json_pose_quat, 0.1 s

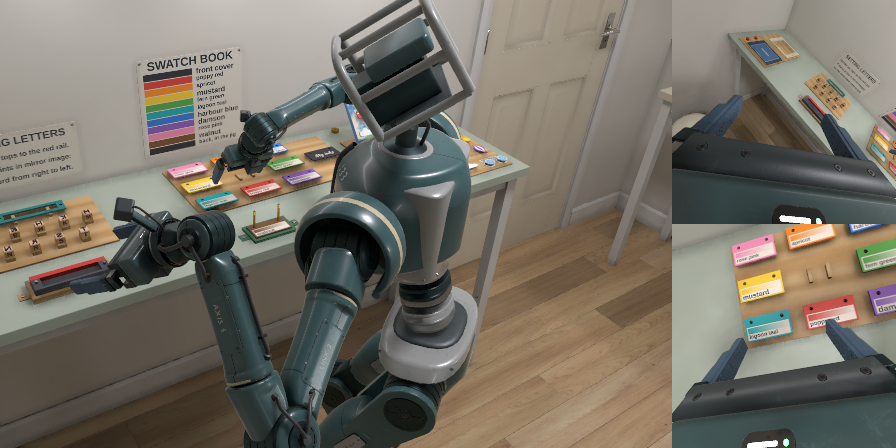R 498 -230 106, 47 -33 -82, -56 -83 1, 110. L 367 429 315, 88 0 -48, 9 -98 17, 110. Base. Camera -222 1080 934, 27 -79 -54, -93 -37 7
{"right": {"position": [0.498, -0.230, 0.106], "rotation": [0.094, 0.912, -0.279, 0.286], "gripper": 0.110}, "left": {"position": [0.367, 0.429, 0.315], "rotation": [0.051, 0.855, 0.084, 0.510], "gripper": 0.110}, "base": [0.000, 0.000, 0.000]}

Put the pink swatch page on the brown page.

{"right": {"position": [0.545, -0.250, 0.106], "rotation": [0.093, 0.910, -0.277, 0.295]}}
